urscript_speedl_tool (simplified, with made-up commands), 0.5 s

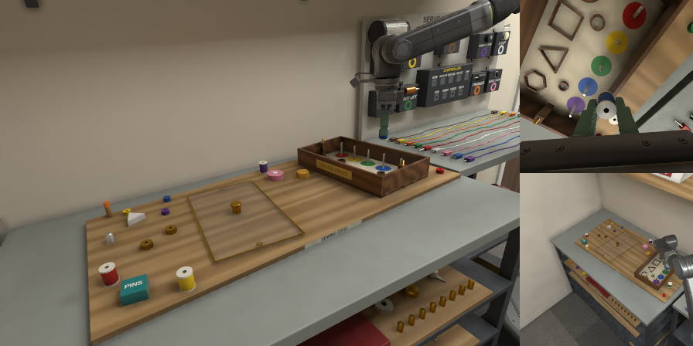R 350 252 878, 1 100 0, 33 0 94, 26. Base. Camera 381, -3 38 93, 100 9 0

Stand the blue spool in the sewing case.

speedl(in_tool([-0.005, -0.072, 0.011, 0.00, 0.00, 0.00]), a=5)
rq_move(205)
set_base([0.000, 0.000, 0.000])
